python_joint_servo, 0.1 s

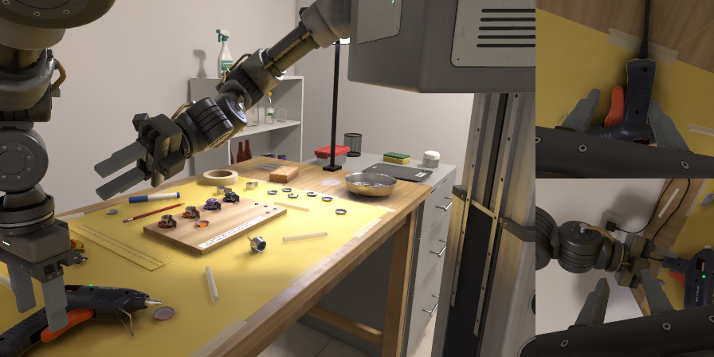R joints 54 29 -97 113 17 -34 -69, 518 41 200, 61 74 -28, 28 -53 -80, 43. L joints 82 8 -118 65 -60 5 28, 585 134 49, 0 0 -100, 84 -54 0, 65. Torso joints 788. Base. Camera 291 580 357, -1 -96 -28, -100 1 0
right.servo_j([0.936, 0.501, -1.684, 1.967, 0.300, -0.600, -1.209])
right.gripper.move(0.043)
left.servo_j([1.434, 0.138, -2.062, 1.129, -1.051, 0.082, 0.480])
left.gripper.move(0.065)
torso.move(0.788)
base.move(0.000, 0.000, 0.000)

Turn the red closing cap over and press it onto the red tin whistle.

right.servo_j([0.764, 0.486, -1.629, 1.850, 0.677, -0.151, -1.478])
left.servo_j([1.478, 0.160, -2.091, 1.327, -1.031, 0.032, 0.362])
left.gripper.move(0.062)
base.move(0.000, 0.000, -0.001)
